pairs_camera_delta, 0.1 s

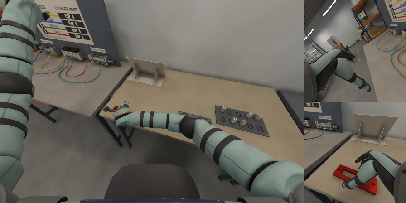R -203 45 639, -59 29 75, 40 -71 59, 46, tips 13 0 105, 13 79 106, 5 37 62. L -577 -266 475, -29 45 84, 95 24 20, 81, tips 13 10 103, 18 -89 104, 3 -89 105. Base. Head 0 47. Camera 1428, 0 -64 -77

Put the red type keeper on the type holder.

R: position x=+0 y=+3 z=+3 rotation rx=-0.1 ry=+0.0 rz=-0.1 grip=+1 thumb thumb_x=+0 thumb_y=+0 thumb_z=+0 index index_x=+0 index_y=+0 index_z=+0 middle middle_x=+0 middle_y=+0 middle_z=+0 | L: position x=+0 y=+0 z=+0 thumb thumb_x=+0 thumb_y=+0 thumb_z=+0 | base forward=+0 left=+0 turn_left=+0.0
